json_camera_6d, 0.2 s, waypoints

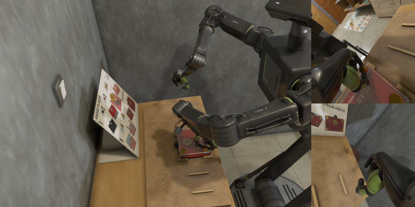R 133 -81 1533, 11 79 60, -68 -38 63, 21, tips 17 22 106, 17 72 108, 7 43 74, -10 41 65, -21 39 60. L 222 203 1283, 12 79 60, -91 -15 38, 8, tips 18 -30 106, 18 -63 108, 6 -43 66, -9 -40 59, -21 -39 53. Base. Camera 992, -11 -80 -59
{"right": {"position": [0.133, -0.081, 1.533], "rotation": [-0.727, 0.474, -0.497, -0.678, -0.380, 0.629], "gripper": 0.021, "thumb": [0.017, 0.022, 0.106], "index": [0.017, 0.072, 0.108], "middle": [0.007, 0.043, 0.074], "ring": [-0.010, 0.041, 0.065], "little": [-0.021, 0.039, 0.060]}, "left": {"position": [0.222, 0.203, 1.283], "rotation": [-0.395, 0.593, -0.702, -0.911, -0.151, 0.385], "gripper": 0.008, "thumb": [0.018, -0.030, 0.106], "index": [0.018, -0.063, 0.108], "middle": [0.006, -0.043, 0.066], "ring": [-0.009, -0.040, 0.059], "little": [-0.021, -0.039, 0.053]}, "base": [0.000, 0.000, 0.000]}

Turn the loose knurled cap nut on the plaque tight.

{"right": {"position": [0.133, -0.081, 1.532], "rotation": [-0.727, 0.474, -0.497, -0.678, -0.380, 0.629], "gripper": 0.021, "thumb": [0.017, 0.023, 0.106], "index": [0.016, 0.072, 0.108], "middle": [0.007, 0.044, 0.073], "ring": [-0.010, 0.041, 0.066], "little": [-0.021, 0.039, 0.059]}, "left": {"position": [0.223, 0.205, 1.282], "rotation": [-0.971, 0.217, -0.103, -0.211, -0.565, 0.797], "gripper": 0.000, "thumb": [0.018, -0.035, 0.104], "index": [0.019, -0.056, 0.105], "middle": [0.006, -0.044, 0.063], "ring": [-0.010, -0.041, 0.056], "little": [-0.021, -0.041, 0.052]}, "base": [0.000, 0.000, 0.000]}
